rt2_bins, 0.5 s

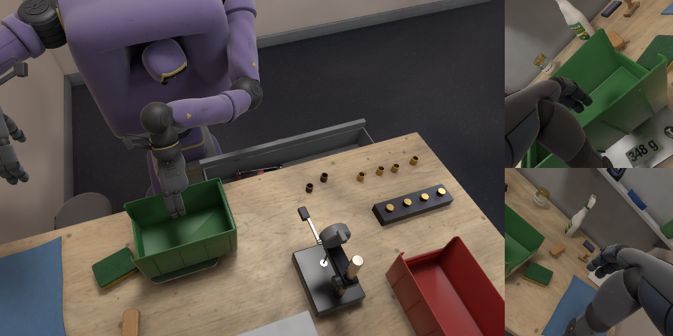R 481 -306 324, 0 -1 -100, 100 0 0, 83, tips 17 -11 104, 26 92 107, 7 92 107. L 532 -50 126, -10 1 -100, -100 -1 10, 83, tips 18 16 102, 26 -86 107, 7 -86 107. Camera 1024 0 848, -57 18 -80, 31 95 -1

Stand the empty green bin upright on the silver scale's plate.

0 128 128 128 128 128 128 0 128 128 128 128 128 128 128 128 128 115 151 197 128 128 128 0 128 127 128 128 128 128 128 128 128
